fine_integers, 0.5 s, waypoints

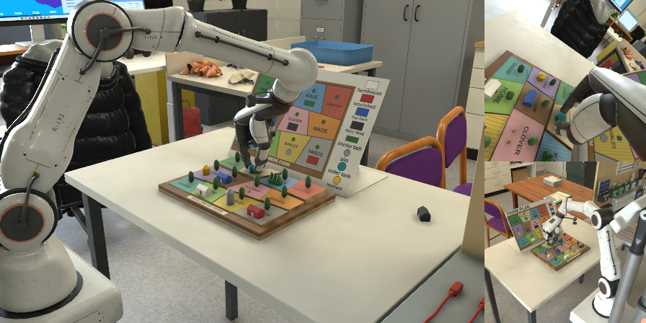R 604 -63 856, 1 2 -100, 18 98 2, 9, tips 21 44 176, 22 85 178, 10 64 89, -14 61 79, -31 59 72. Base. Camera -195 -837 1284, 66 67 -35, 71 -70 -1
60448,-6338,85615,2759,31184,321,868,2144,4445,17610,2209,8491,17822,974,6394,8892,-1393,6073,7937,-3094,5929,7237,0,0,0

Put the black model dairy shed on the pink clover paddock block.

60447,-6346,86407,2758,31186,320,2935,2123,2900,17625,2161,10168,17735,883,6187,9836,-1378,5762,8814,-3007,5596,7983,6,-14,1
